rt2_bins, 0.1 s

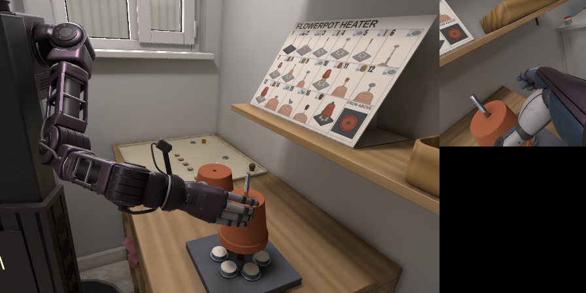R -289 -555 1023, 68 -59 -44, -65 -76 2, 81, tips 13 -22 97, 17 101 98, 3 93 99, -10 97 96, -24 98 78. Base. Camera -762 -467 1319, 92 -13 -37, -12 -99 5

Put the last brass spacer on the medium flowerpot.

0 128 128 128 128 128 128 51 128 130 129 128 126 129 129 120 118 129 115 113 130 108 119 128 128 128
